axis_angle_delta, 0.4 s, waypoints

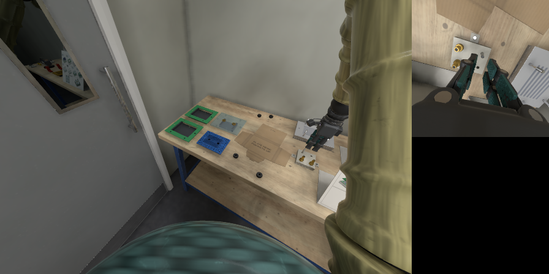R 616 -514 91, 0 0 -100, 86 -50 0, 24. Base. Camera 132 2 596, 72 3 -70, 4 -100 0

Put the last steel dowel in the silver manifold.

position: 0.0 0.1 -4.7; rotation: -0.69 -0.72 -0.03 0.5
base: 0.0 0.0 0.0
